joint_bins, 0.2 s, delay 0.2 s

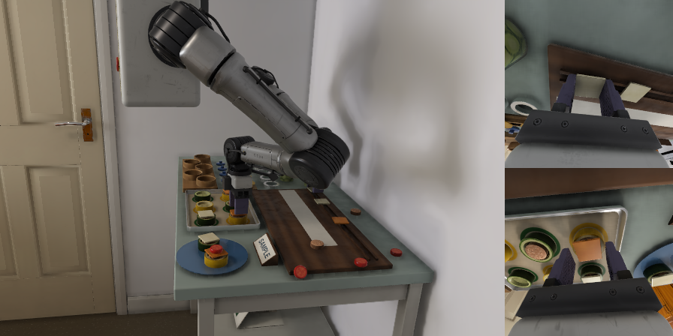R joints 51 20 -111 122 -139 85 -70, 216 -29 52, 0 -1 -100, 2 -100 1, 51. L joints 69 23 -107 78 -106 62 -119, 527 115 44, 0 0 -100, -2 -100 0, 41. Torso joints 599. Base. Camera -38 -1059 495, 26 92 -29, 96 -26 4

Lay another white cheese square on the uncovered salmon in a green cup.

136 147 130 132 133 119 118 131 130 135 122 161 114 131 159 109 129 128 128 128
